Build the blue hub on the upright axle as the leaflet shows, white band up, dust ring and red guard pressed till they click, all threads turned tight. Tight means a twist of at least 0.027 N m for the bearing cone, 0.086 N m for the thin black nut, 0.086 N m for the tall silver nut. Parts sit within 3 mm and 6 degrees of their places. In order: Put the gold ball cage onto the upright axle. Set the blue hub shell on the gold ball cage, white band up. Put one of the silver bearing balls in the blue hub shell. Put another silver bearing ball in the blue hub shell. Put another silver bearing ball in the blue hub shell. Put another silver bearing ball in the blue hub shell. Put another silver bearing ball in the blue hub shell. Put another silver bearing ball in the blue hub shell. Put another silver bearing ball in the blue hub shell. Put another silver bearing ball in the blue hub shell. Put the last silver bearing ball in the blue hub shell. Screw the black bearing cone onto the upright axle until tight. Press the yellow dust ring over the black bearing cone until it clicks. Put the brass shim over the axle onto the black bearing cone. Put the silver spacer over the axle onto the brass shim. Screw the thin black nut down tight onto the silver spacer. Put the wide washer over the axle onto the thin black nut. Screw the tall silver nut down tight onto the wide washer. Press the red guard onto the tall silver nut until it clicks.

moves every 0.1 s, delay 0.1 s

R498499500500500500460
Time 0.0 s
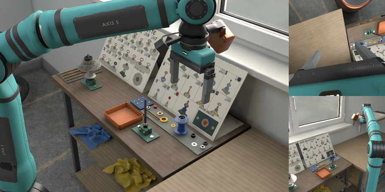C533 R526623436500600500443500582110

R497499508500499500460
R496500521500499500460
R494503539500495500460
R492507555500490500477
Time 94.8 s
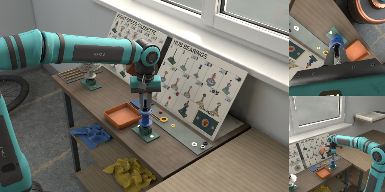C533 R498693519500600500400500501018

R499499500500580499500
R499499500500580499500
R499499500500580500500
R499499500500580500500
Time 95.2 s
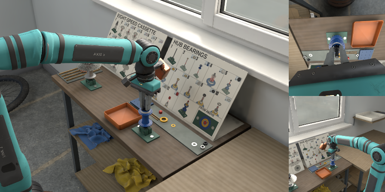C533 R498693519500600500433500575018

R499499500500580500500
R499499500500580499500
R499499500500580499500
R499499499500580500500
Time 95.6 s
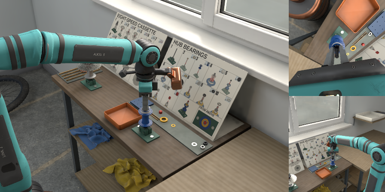C533 R498693519500600500510500599018

R500499499500580500500
R499499499500580500500
R499499499500580500500
R499499499500580500500
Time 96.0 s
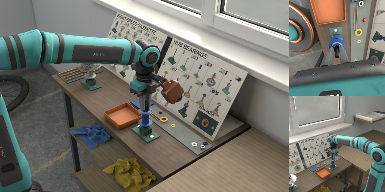C533 R498693519500600500581500559018

R499499499500580500500
R499499499500580500500
R499499499500580501500
R499499499500576501500
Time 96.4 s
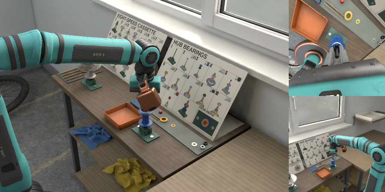C533 R498693519501600500598499480018

R499499499500557501500
hold
hold
hold
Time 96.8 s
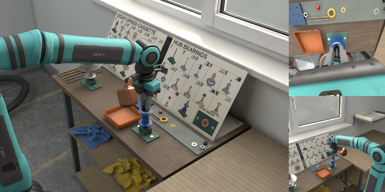C533 R498693519500600500571500430018

hold
hold
R499499499500500500510
R499499499500500500509
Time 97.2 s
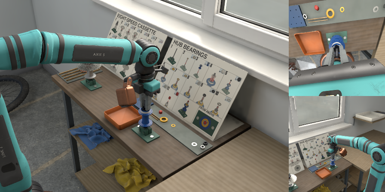C533 R498693519500600500569500428018

hold
hold
R499499500500496500500
R499499500500477500500
R499499500500454500500
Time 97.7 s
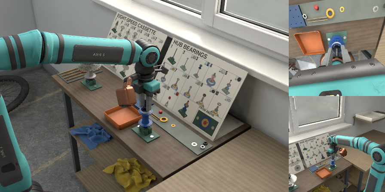C533 R498693519500600500569500428027

R499499499500435500500
R499499499500425500500
R499499499500421500500
R499499500500420499500
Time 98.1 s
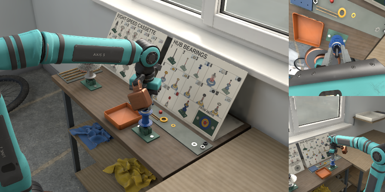C533 R498693519500600500596500474027

R499499500500420499500
R499499500500420499500
R499499499500420499500
R499499499500420499500
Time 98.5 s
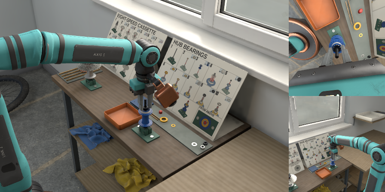C533 R498693519500600500584500554027

R499499499500420500500
R499499500500420500500
R499499500500420500500
R500499500500420500500
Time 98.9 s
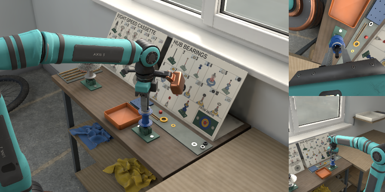C533 R498693519500600500517500599027

R499499499501420500500
R499499499501420500500
R499499499501420500500
R499499499500420500500
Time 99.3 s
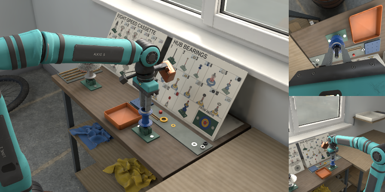C533 R498693519500600500439500579027

R500499500500420500500
R500499500500420500500
R500499500500420500500
R499499500500420500500
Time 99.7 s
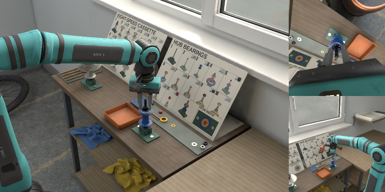C533 R498693519500600500400500508027

R499499499500420500500
R499499499500420500500
R500499499500420500500
R500498500499420500500
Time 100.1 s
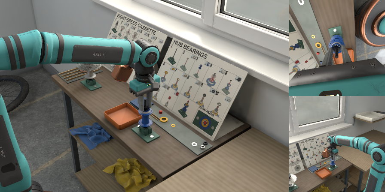C533 R498693519501600500427501431027

R499499500499420500500
R499499500499424500500
R499499500499443500500
hold
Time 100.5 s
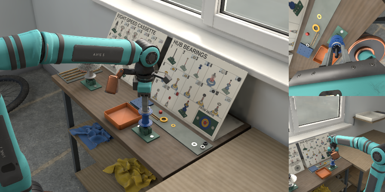C533 R498693519500600500501500400027

hold
hold
R499499499500499500500
hold
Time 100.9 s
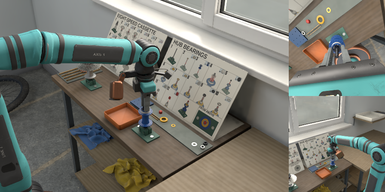C533 R498693519500600500530500405027

hold
R499499499500500500473
hold
hold
hold
